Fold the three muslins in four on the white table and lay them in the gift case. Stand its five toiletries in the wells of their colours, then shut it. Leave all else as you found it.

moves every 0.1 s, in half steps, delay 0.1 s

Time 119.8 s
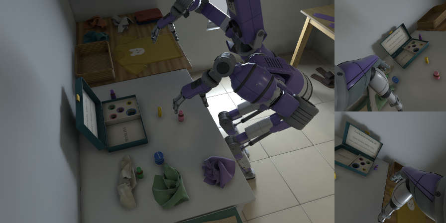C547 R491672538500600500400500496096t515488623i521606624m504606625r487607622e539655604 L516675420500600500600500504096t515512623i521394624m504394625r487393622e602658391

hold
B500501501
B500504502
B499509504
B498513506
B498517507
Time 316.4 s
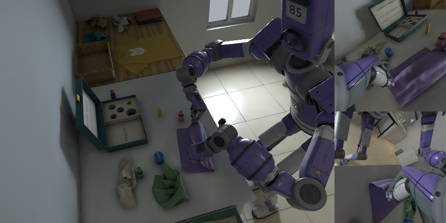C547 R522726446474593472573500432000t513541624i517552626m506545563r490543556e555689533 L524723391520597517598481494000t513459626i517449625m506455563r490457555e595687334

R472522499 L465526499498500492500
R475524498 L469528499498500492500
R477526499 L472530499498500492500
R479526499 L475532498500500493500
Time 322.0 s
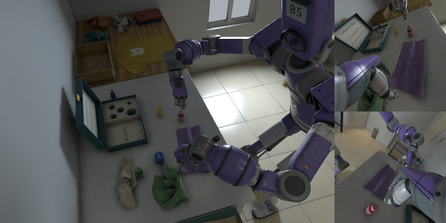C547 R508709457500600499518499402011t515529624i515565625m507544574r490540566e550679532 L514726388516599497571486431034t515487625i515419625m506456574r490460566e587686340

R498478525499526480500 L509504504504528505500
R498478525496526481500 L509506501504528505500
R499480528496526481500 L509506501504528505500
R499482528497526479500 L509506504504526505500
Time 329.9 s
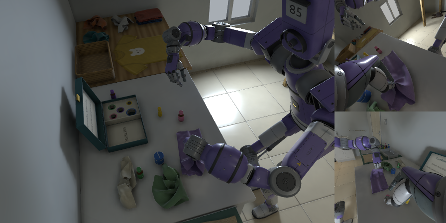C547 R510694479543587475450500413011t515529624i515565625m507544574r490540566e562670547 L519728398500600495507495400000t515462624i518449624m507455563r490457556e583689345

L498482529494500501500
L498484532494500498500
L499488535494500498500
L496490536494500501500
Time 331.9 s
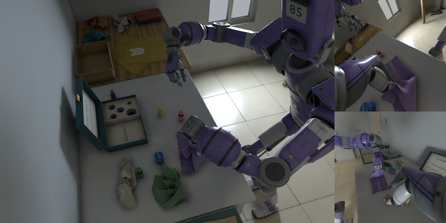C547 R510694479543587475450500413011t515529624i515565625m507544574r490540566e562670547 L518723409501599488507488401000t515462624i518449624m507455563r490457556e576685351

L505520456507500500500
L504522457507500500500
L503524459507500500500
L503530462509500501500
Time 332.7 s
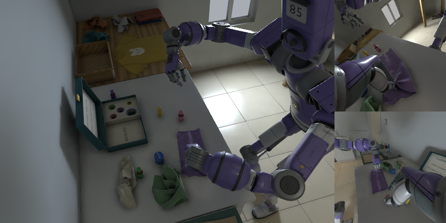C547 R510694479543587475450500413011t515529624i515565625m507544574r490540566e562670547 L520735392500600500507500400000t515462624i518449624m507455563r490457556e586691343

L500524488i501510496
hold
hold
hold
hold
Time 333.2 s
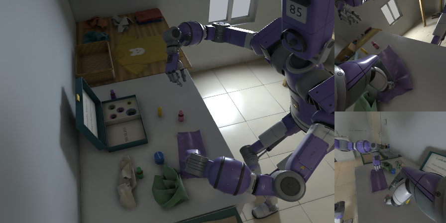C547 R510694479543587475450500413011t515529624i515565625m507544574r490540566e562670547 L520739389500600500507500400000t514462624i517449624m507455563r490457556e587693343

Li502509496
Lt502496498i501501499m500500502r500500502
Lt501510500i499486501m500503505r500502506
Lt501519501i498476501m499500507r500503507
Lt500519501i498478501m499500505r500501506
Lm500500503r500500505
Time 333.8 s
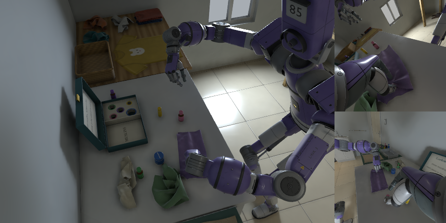C547 R510694479543587475450500413011t515529624i515565625m507544574r490540566e562670547 L520739389500600500507500400016t515475624i516431625m506456569r490460562e587693343

Lm500500502r500500503
Lt500502500m500500504
hold
hold
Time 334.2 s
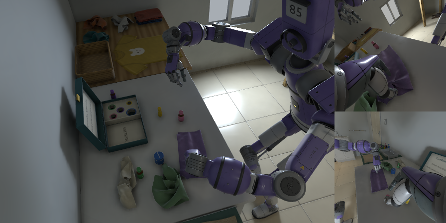C547 R510694479543587475450500413011t515529624i515565625m507544574r490540566e562670547 L520739389500600500507500400027t515482624i515424625m506456573r490460566e587693343

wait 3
L500498500
hold
L500498500
L500496500
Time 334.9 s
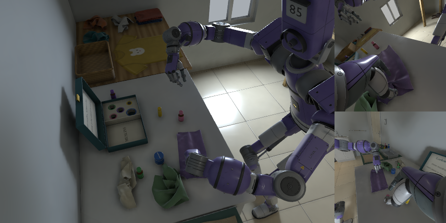C547 R510694479543587475450500413011t515529624i515565625m507544574r490540566e562670547 L520739390500600500507500400028t515483624i515424625m506456574r490460566e587692343

L500492500
L500488500
L500484500
L500482500e497488493
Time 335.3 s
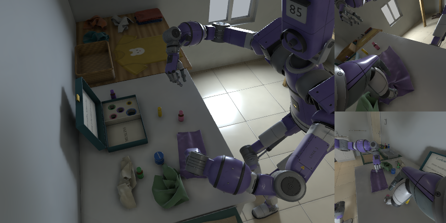C547 R510694479543587475450500413011t515529624i515565625m507544574r490540566e562670547 L520737390500600500507500400028t515483624i515424625m506456574r490460566e587692343

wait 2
L500500500
hold
L500502500
L498510503504500500500
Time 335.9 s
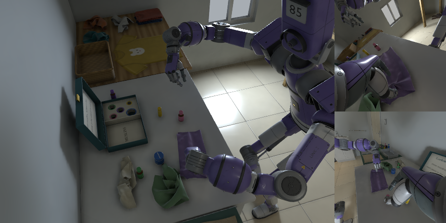C547 R510694479543587475450500413011t515529624i515565625m507544574r490540566e562670547 L520735390500600500507500400028t515483624i515424625m506456574r490460566e587690342

L494520506507500500500
L494520506506500502500
L495516504504500500500
L497514501
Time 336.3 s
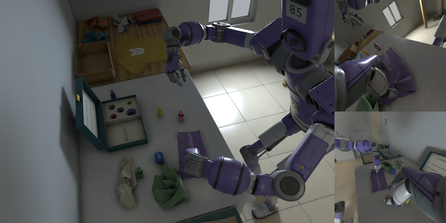C547 R510694479543587475450500413011t515529624i515565625m507544574r490540566e562670547 L519738391499600504507504400028t515483624i515424625m506456574r490460566e587692344

L500512500
L501510498
L500508500
hold
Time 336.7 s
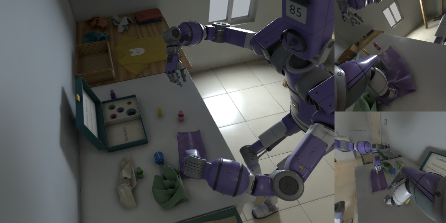C547 R510694479543587475450500413011t515529624i515565625m507544574r490540566e562670547 L518740391500600505507505400027t515483624i515424625m506456574r490460566e587693344

hold
Lt500497500i500502500
Lt500492500i500508500
Lt500498500i500502500
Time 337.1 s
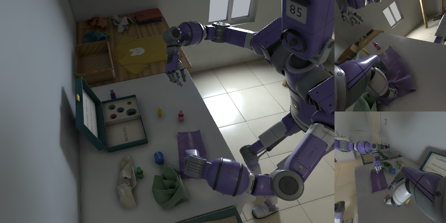C547 R510694479543587475450500413011t515529624i515565625m507544574r490540566e562670547 L518740391499600504507504400026t515482624i515425625m506456574r490460566e587693345

Lt500493499i500505499m500500498r500500498
Lt501491499i501508499m500500497r500500497
Lm500500497r500500497
Lt500494499i500505499m500500497r500500497
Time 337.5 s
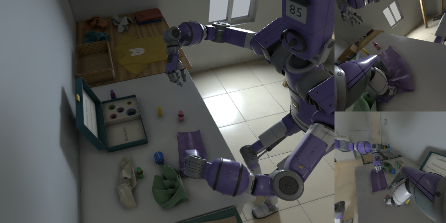C547 R510694479543587475450500413011t515529624i515565625m507544574r490540566e562670547 L518741391499600504507504400013t515473623i516434625m506456572r490460564e587693345

Lt500495500i500504499m500500497r500500497
Lt500496500i500504499m500500497r500500497
Lt500497500m500500497r500500497
Lt500497500i500503500m500500497r500499497
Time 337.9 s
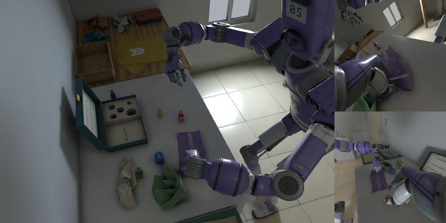C547 R510694479543587475450500413011t515529624i515565625m507544574r490540566e562670547 L518741391499600504507504400005t516467623i516439624m506456568r490460560e587693345

Lm500500497
Lt500498500i500502500m500500497r500499498
Lm500499498r500499499
Lt500501501i499499501m500499500r500499500
Lt500502501i499498501m500500502r500500502
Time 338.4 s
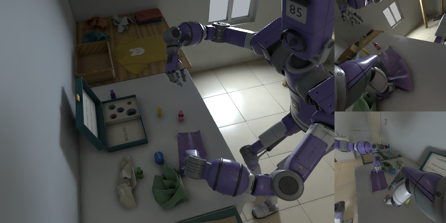C547 R510694479543587475450500413011t515529624i515565625m507544574r490540566e562670547 L518741391499600504507505400001t516465623i516442624m506456564r490458557e587693345

Lm500501504r500501503
Lm500501504r500501504
Lt500503501m500500504
Lt500501501i500501500m500500503r500500503
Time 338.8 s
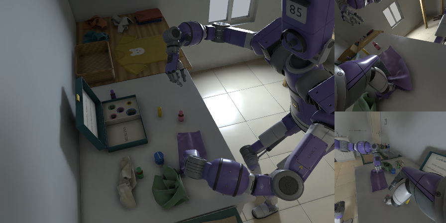C547 R510694479543587475450500413011t515529624i515565625m507544574r490540566e562670547 L518741391499600505507505400002t516465623i516439625m506457567r490459560e587693345

Lt500496500i501505499
Lt501491498i502510497m500500498r500500499
Lt501489496i502512496m500500497r500500497
Lm500500497
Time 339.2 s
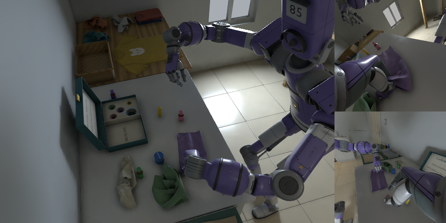C547 R510694479543587475450500413011t515529624i515565625m507544574r490540566e562670547 L518741391499600504507505400000t516461623i517444624m507457570r490459562e587693345

Lm500500497r500499497
Lm500500497
Lm500500497r500499497
Lm500499498
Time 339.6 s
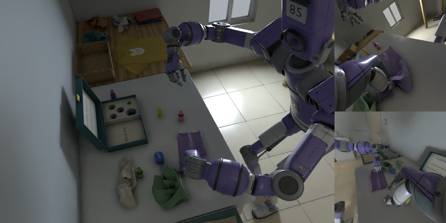C547 R510694479543587475450500413011t515529624i515565625m507544574r490540566e562670547 L518741391500600505507505400000t516461622i517445623m507456565r490458558e587694345

Lr500499498
Lm500499499
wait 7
L502494501
L502486501497500501500
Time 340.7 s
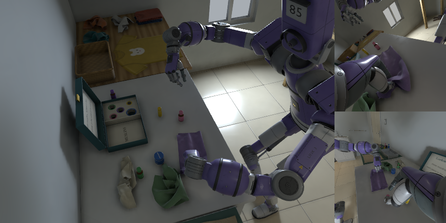C547 R510694479543587475450500413011t515529624i515565625m507544574r490540566e562670547 L518741391500600505507505400000t516461622i517445623m507455563r490457556e587694345

L501482503
L501480506497500501500
L500480507
L500480507497500498500
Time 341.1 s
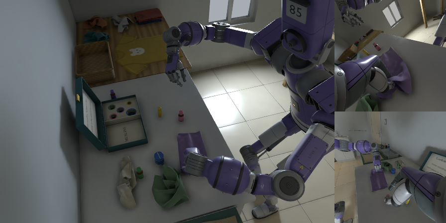C547 R510694479543587475450500413011t515529624i515565625m507544574r490540566e562670547 L519738392499600503507503400000t516461622i517446623m507455563r490457556e587692344

L499482509497500498500
L499484509497500501500
L500490504
hold
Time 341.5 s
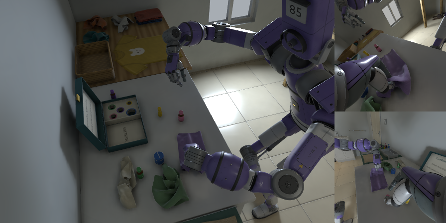C547 R510694479543587475450500413011t515529624i515565625m507544574r490540566e562670547 L519734393500600501507501400000t516461622i517446623m507455563r490457556e585691344

hold
hold
hold
L500488512494500498500
L500478522487500499500
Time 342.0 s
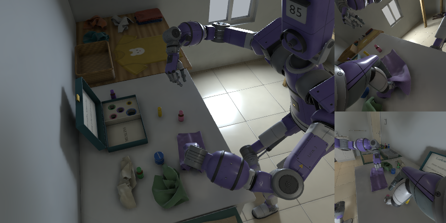C547 R510694479543587475450500413011t515529624i515565625m507544574r490540566e562670547 L519733393500600500507500400000t516461622i517446623m507455563r490457556e585691344

L500474526484500499500
L499478528487500499500
L500484529487500499500
L500488529486500500500
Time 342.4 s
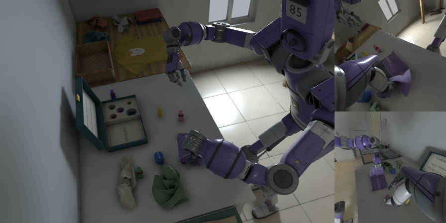C547 R510694479543587475450500413011t515529624i515565625m507544574r490540566e562670547 L519728399501599489507489401000t516461622i517446623m507455563r490457556e581687346

L499494531483500501500
L498498532479500499500e471480526
L497502534478500498500e468480532
L496502536479500499500
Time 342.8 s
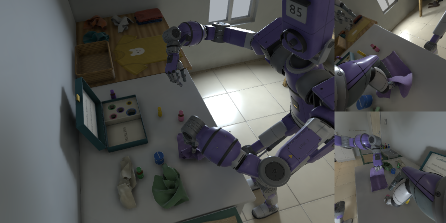C547 R510694479543587475450500413011t515529624i515565625m507544574r490540566e562670547 L518727405501597475507475403000t516461622i517446623m507455563r490457556e576684351

L496502536479500499500
L497502534479500499500
L497506531479500499500
L497510531481500500500
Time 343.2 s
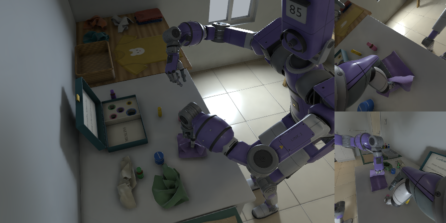C547 R510694479543587475450500413011t515529624i515565625m507544574r490540566e562670547 L518727412503592460507460409000t516461622i517446623m507455563r490457556e569681359

L498512529481500500500
L498518529482500498500
L498522529482500498500
L498522525481500500500
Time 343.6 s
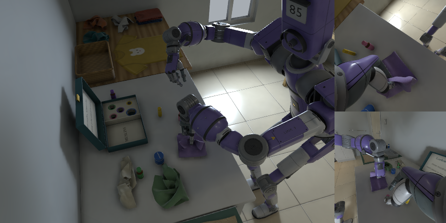C547 R510694479543587475450500413011t515529624i515565625m507544574r490540566e562670547 L517730418504585447506447415000t516461622i517446623m507455563r490457556e564680369

L499514516
hold
hold
hold
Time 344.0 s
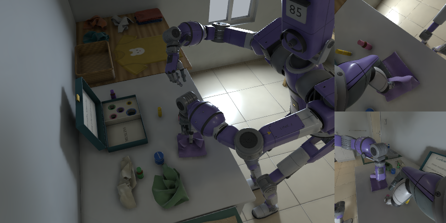C547 R510694479543587475450500413011t515529624i515565625m507544574r490540566e562670547 L517733421504581442506441419000t516461622i517446623m507455563r490457556e563680375

hold
hold
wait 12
L500504507496500500500
L499508516494500498500
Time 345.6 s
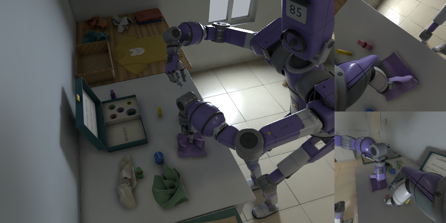C547 R510694479543587475450500413011t515529624i515565625m507544574r490540566e562670547 L517733421504581441506441419000t516461622i517446623m507455563r490457556e563680375

L498508518494500498500
L498508518494500501500
L498508518494500501500
L498508518496502500500
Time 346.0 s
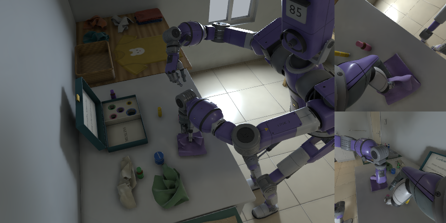C547 R510694479543587475450500413011t515529624i515565625m507544574r490540566e562670547 L516734424504578438506438422000t516461622i517446623m507455563r490457556e561680380

L500504512
L500502504497500501500
L500500500
hold
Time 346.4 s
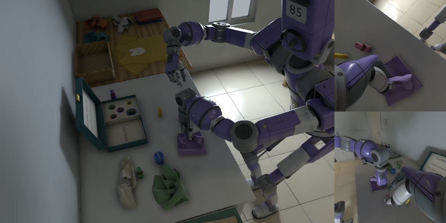C547 R510694479543587475450500413011t515529624i515565625m507544574r490540566e562670547 L516735426504576436505436424000t516461622i517446623m507455563r490457556e561680384

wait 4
Lt501493498
Lt500501500i500499500m500500502r500501503
Lt500514502i499485502m500502507r500503506
Lt499522502i498477502m500501510r500502506
Lt499520502r500501506
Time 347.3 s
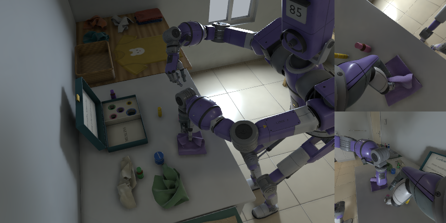C547 R510694479543587475450500413011t515529624i515565625m507544574r490540566e562670547 L516735426504576436505436424007t516469624i516437625m507457568r490459560e561680384

Lm499500505r500500505
Lt500504500
Lm500500501
hold
hold
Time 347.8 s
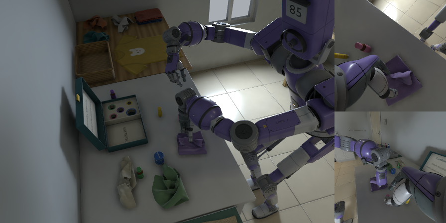C547 R510694479543587475450500413011t515529624i515565625m507544574r490540566e562670547 L516735426504576436505436424029t515484625i515423625m506457575r490460566e561680384

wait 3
L499498502
hold
L499496502503500499500
L501496503504500500500
L500492504504500500500
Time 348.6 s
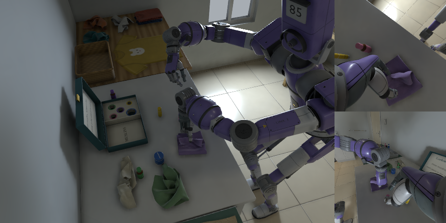C547 R510694479543587475450500413011t515529624i515565625m507544574r490540566e562670547 L516735427504577436505436423029t515484625i515423625m506456575r490460566e561680384

L500488507504500500500
L499486509507500500500
L500484512507500500500
L500480512509500501500
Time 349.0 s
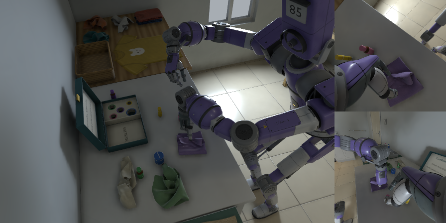C547 R510694479543587475450500413011t515529624i515565625m507544574r490540566e562670547 L516732428504580440506439421029t515484625i515423625m506456575r490460566e561679383

L500478512513500501500
L498478511516500501500
L500476512519500500500
L499470513519500500500e502492482
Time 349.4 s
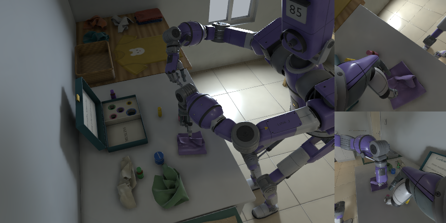C547 R510694479543587475450500413011t515529624i515565625m507544574r490540566e562670547 L516728431503585447506447415029t515484625i515423625m506456575r490460566e561679381

L499472513518500502500
L500484507
L501496503503500499500
hold
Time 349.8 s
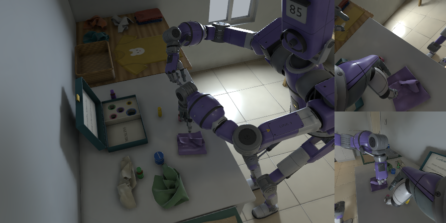C547 R510694479543587475450500413011t515529624i515565625m507544574r490540566e562670547 L516723434502591458506458410029t515484625i515423625m506456575r490460566e561678378

hold
R501500498501496506500t500496500i500504500 L501474477509496501500
R502500497503492509500t500491500i500509500 L502448453521492501500
R503498492505490510500t500490500i500510500 L504442443522490502500
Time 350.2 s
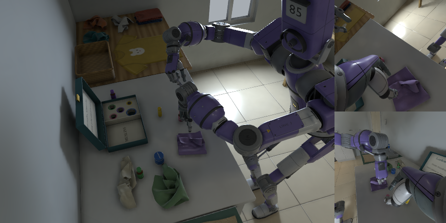C547 R510694479542587476451499413012t515528624i515566625m507544574r490540566e562670547 L516721433502592460507460409029t515484625i515423625m506456575r490460566e562678376

R504498491505488510500t500493500i500507500 L505448441522490502500
R504500491505488510500 L504456443522492502500
R503500488507490512500 L504460438522492502500
R506502480507488514500 L506466435518490502500
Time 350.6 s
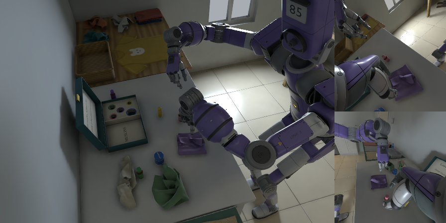C547 R510694477537591482459499409027t515518624i515576625m507544574r490540566e561670546 L516709420502597477515477404029t515484625i515423625m506456575r490460566e567678360

R507504471505486518500 L507470431515486503500
R506508461505484522500e489500491 L509474427515486503500e544498440
R506512449505484522500e485502486 L511476421515486503500
R507518438506486520500 L512480419514484504500
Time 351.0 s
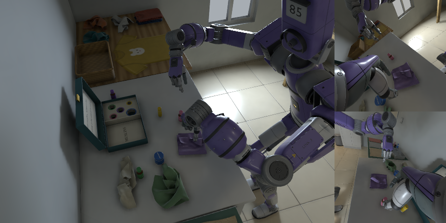C547 R511695471525596490469499405027t515518624i515576625m507544574r490540566e559671544 L518702406501600490524490403029t515484625i515423625m506456575r490460566e576678347

R508522432506484520500 L510482418514484504500
R508524432505484522500 L508484424514486504500
R507526433505486522500 L508484432514486504500
R509528434505486522500 L506488439512486503500
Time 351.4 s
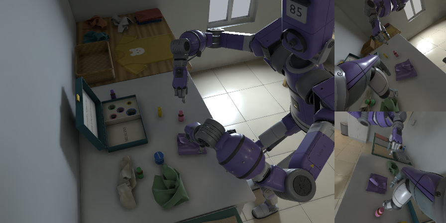C547 R512700457510599497480499402027t515518624i515576625m507544574r490540566e553674538 L520698389498600502536502407029t515484625i515423625m506456575r490460566e588679336

R510528437503486521500 L504490446512486503500
R511532443501486520500 L502492453511488505500
R510536444500488522500 L501494458508490505500
R511542443500488522500 L502494461508490505500
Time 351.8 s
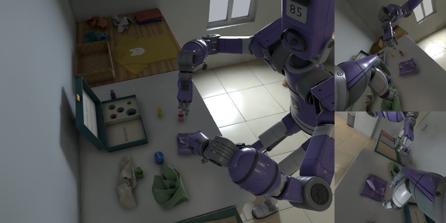C547 R514706444495600500491499400027t515518624i515576625m507544574r490540566e549678531 L521695377494599511545512411029t515484625i515423625m506456575r490460566e596680330

R513544444500490522500e490522472 L501494462509490504500
R513548444500490522500 L498496466509490504500
R511550445499488521500 L498498470508490505500
R511552445500488519500 L497498475508490505500
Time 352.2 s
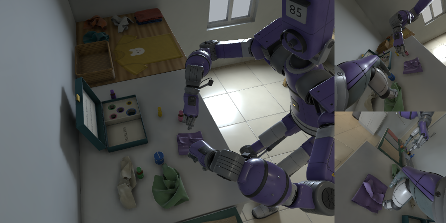C547 R516716431478598499499499400027t515518624i515576625m507544574r490540566e547684524 L521694369489598517551520416029t515484625i515423625m506456575r490460566e602681327

R512554448500490519500 L497498479507490504500
R509534468501494513500 L497498486505494503500
R504510491500498504500 Le505494496
hold
